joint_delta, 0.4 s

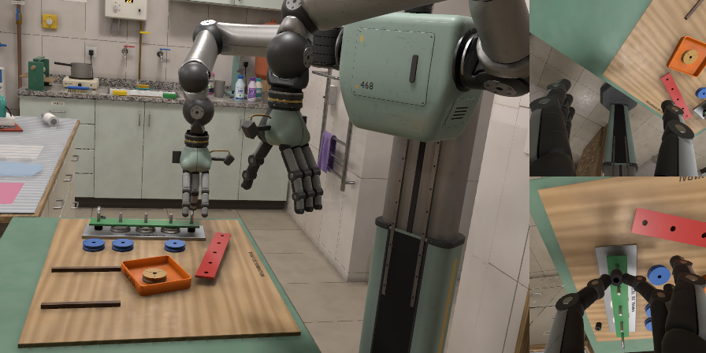R joints 91 75 -112 123 -72 -11 80, 373 -373 98, 0 0 -100, 56 83 0, 13, tips 0 -18 145, 23 80 144, 0 13 146, -23 78 145. L joints 117 15 -118 95 -67 24 -102, 541 63 263, 0 0 -100, 0 -100 0, 126, tips 0 76 145, 23 -74 147, 0 -74 147, -23 -74 147. Torso joints 875. Base. Camera 1247 709 527, -70 -67 -24, -71 70 9

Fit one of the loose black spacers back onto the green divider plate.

R492496498488511497490487t500511496i500500500m500484493r500500500 L500500500500500500500500 B500500500
